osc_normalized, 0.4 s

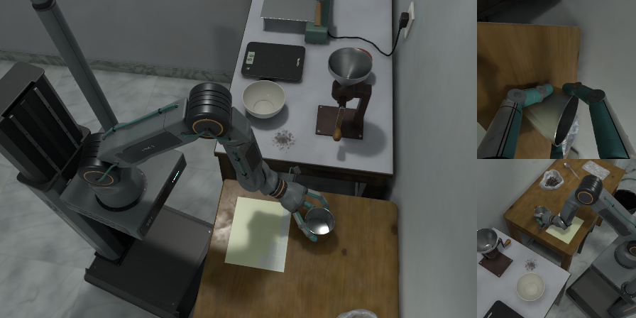R 655 183 54, 82 11 -56, 55 -43 72, 66, tips 0 -16 147, 16 10 148, -76 44 143. Camera 697 -364 1246, -25 45 -86, 91 41 -5

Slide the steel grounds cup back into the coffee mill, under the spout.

[-0.242, 0.470, 0.034, 0.121, 0.025, 0.115, 0.29, 0.000, 0.000, 0.000, 0.000, 0.000, 0.000, 0.000, 0.000, 0.000]
